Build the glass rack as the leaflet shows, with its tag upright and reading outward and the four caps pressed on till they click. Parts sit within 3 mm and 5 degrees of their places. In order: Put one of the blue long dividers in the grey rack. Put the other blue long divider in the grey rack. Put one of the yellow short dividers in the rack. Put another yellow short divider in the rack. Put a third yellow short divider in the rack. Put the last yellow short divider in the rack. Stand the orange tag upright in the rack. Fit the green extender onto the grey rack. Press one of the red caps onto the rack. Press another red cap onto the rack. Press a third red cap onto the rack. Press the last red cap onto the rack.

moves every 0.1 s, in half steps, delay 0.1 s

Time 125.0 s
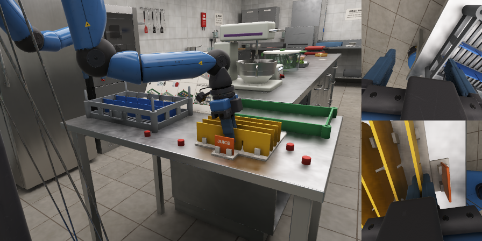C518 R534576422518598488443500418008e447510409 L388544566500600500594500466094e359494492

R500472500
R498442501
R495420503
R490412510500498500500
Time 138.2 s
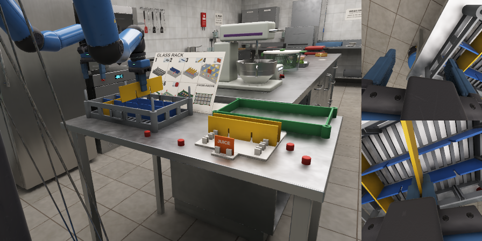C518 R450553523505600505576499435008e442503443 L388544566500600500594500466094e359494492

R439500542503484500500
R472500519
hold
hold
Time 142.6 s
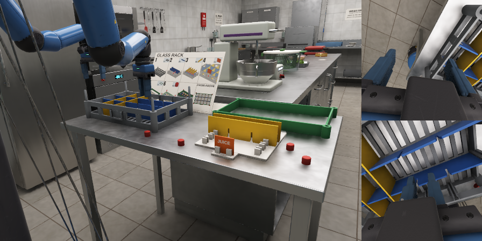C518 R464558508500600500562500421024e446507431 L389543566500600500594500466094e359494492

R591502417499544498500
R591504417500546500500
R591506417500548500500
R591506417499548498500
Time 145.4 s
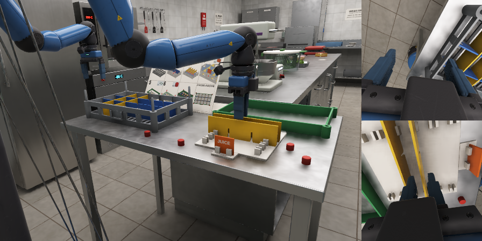C518 R544562438499600501443500418024e467506416 L388544566500600500594500466094e359494492

R500528500497500500500
R498542501
R498546501
R500544500
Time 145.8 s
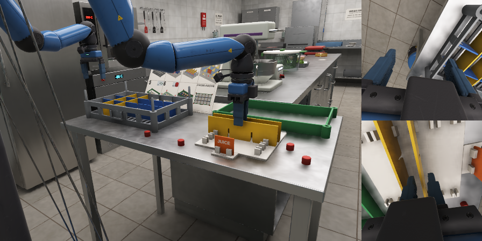C518 R543571438499600499443499418024e467506416 L388544566500600500594500466094e359494492

R500536500
R499522498
R499508498
hold
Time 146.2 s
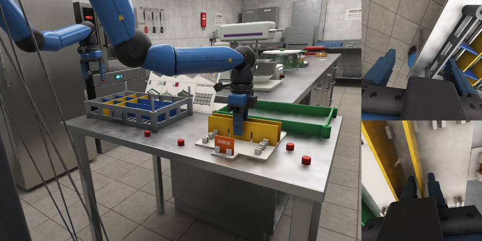C518 R543576438500600499443499418024e468505416 L388544566500600500594500466094e359494492

hold
hold
R500500500500500500476
hold
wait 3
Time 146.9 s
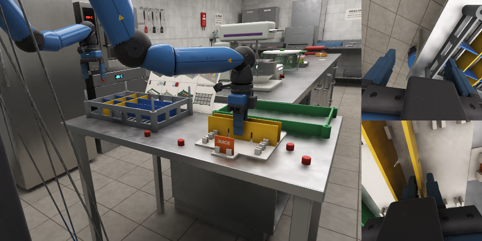C518 R543576438500600499443499418009e468505416 L388544566500600500594500466094e359494492

hold
R500494500
R500470500
R498442501
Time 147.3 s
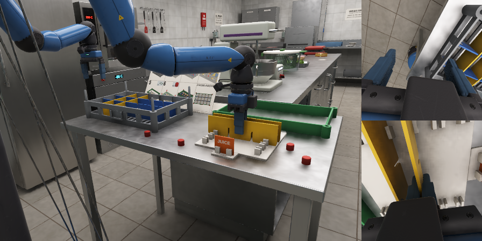C518 R544573438500600499443499418008e468506416 L388544566500600500594500466094e359494492

R490424507500498500500
R480418517500494500500
R462422534500488500500
R446430552500480500500
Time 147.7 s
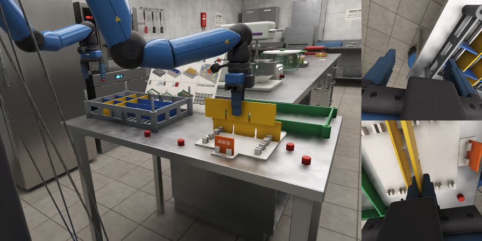C518 R539556442501600500447500415008e464507416 L388543566500600500594500466094e359494492

R430440568500472500500
R417452577502464499500
R412464583506456498500
R411472586510450498500
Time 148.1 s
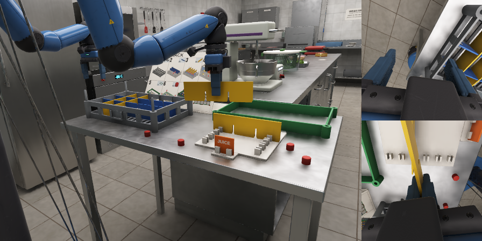C518 R522545458503600501471502404008e455508417 L388544566500600500594500466094e359494492

R410478587512446496500
R408484588510444498500
R408488588507442500500
R407492587503442500500
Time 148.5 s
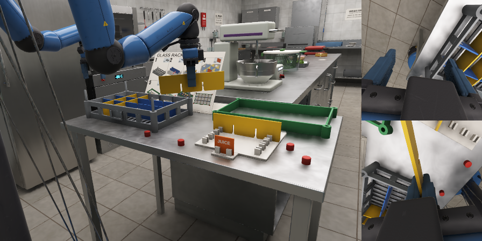C518 R502541477503600509512509401008e449509416 L388543566500600500594500466094e359494492

R407496587499442498500
R407498587498442497500
R406500585495444496500
R407502584494448495500
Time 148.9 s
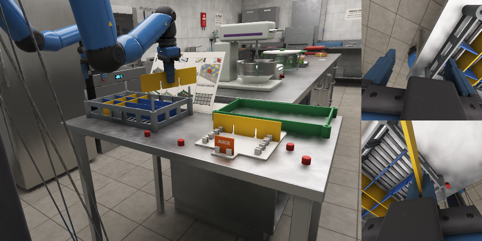C518 R482541495502600508553505415008e448508423 L388544566500600500594500466094e359494492

R410510585494452495500
R410518585497456495500
R417528577498464497500
R431538565502472499500
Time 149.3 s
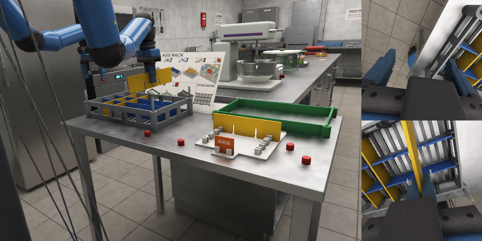C518 R463544513504600504577500436008e446506434 L388544566500600500594500466094e359494492

R452548543503482500500
R473550524
R487532509500496500500
R497510502500498500500
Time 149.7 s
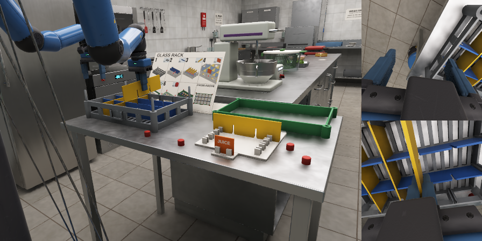C518 R455553519504600505582500443008e444505437 L388544566500600500594500466094e359494492

hold
hold
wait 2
R497500500
hold
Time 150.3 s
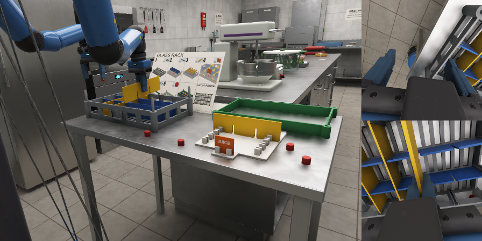C518 R455554519504600506582500443008e444505437 L388544566500600500594500466094e359494492

hold
hold
R499512498500500500504
R500526497
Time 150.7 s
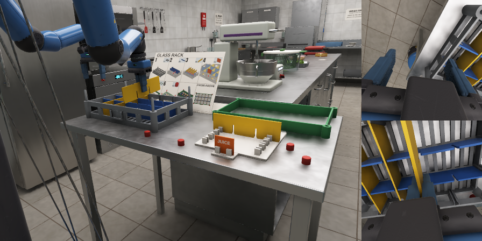C518 R455555519504600505582500443008e444505437 L388544566500600500594500466094e359494492

R499526496
R498520494
R497520495498500501500
R499526498497500502500
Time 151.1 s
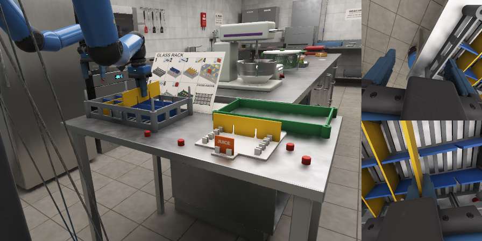C518 R455560518504600505582500443008e444505436 L388544566500600500594500466094e359494492

R500550500493500505500
R501570502490500507500
R500566500
R500548500
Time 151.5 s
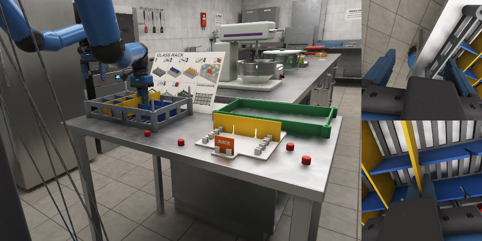C518 R455573519500600499582499443008e445504440 L388544566500600500594500466094e359494492

R500524500
hold
hold
hold
